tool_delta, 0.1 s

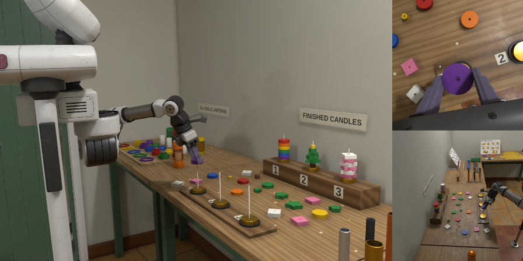R -10 338 1363, 35 93 13, 34 0 -94, 47. Base. Camera 483, -1 17 99, 100 3 0

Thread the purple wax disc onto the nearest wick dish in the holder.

R491500521500500500494 B500500500
